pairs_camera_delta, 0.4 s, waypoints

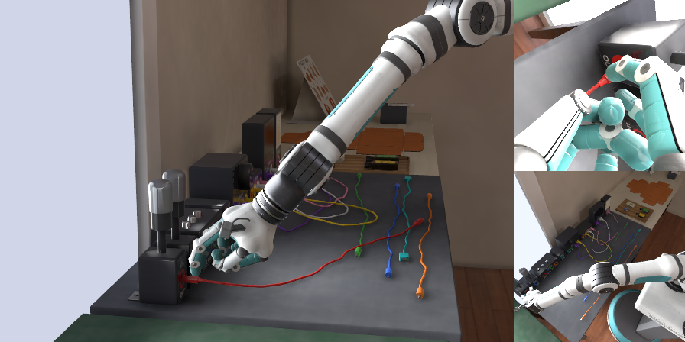R -80 176 1378, -63 72 29, -3 -40 91, 31, tips 0 22 119, 25 -9 146, 15 22 147, 18 -12 97, 23 8 75. Base. Camera 519, 0 -98 -21

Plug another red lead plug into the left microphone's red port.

position x=+21 y=-17 z=+8 rotation rx=+0.6 ry=-1.5 rz=+2.4 grip=+7 thumb thumb_x=+0 thumb_y=+12 thumb_z=-23 index index_x=+0 index_y=+0 index_z=+0 middle middle_x=+0 middle_y=+0 middle_z=+0 ring ring_x=-6 ring_y=-5 ring_z=-4 little little_x=-3 little_y=-1 little_z=+19 | base forward=+0 left=+0 turn_left=+0.0
